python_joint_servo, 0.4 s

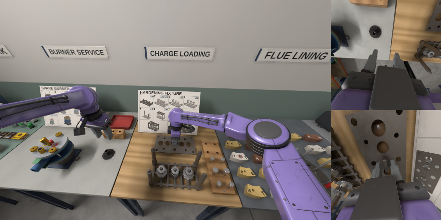R joints 101 11 64 74 -48 -84 -8, 553 -26 900, 0 -1 -100, 100 -1 0, 28. L joints 159 57 27 114 -32 -96 58, 441 310 1066, 0 0 -100, -12 -99 0, 47. Torso joints 756. Base. Camera 136 6 1483, 77 5 -63, 7 -100 0
right.servo_j([1.759, 0.197, 1.112, 1.290, -0.839, -1.466, -0.144])
right.gripper.move(0.028)
left.servo_j([2.773, 0.998, 0.477, 1.997, -0.562, -1.671, 1.004])
left.gripper.move(0.047)
torso.move(0.756)
base.move(0.000, 0.000, 0.000)

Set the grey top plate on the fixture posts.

right.servo_j([1.737, 0.190, 1.104, 1.280, -0.862, -1.441, -0.152])
left.servo_j([2.772, 0.997, 0.478, 1.997, -0.562, -1.670, 1.004])
